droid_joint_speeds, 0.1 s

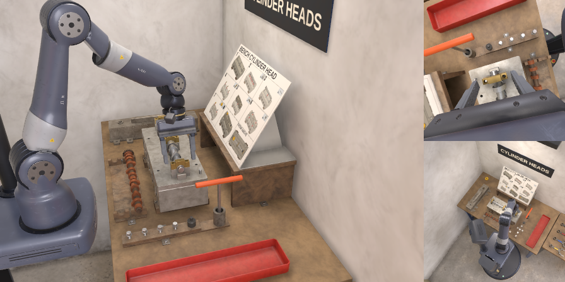R joints -19 27 97 -18 62 117, 442 64 165, 1 -29 -96, -100 -1 0, 73. Torso joints 545. Base. Camera 284 -941 793, 22 84 -49, 97 -26 -1

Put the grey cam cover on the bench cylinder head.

[-0.01, -0.28, -0.22, 0.07, 0.48, -0.16, 0.34, 0.000, 0.000, 0.000, 0.00]
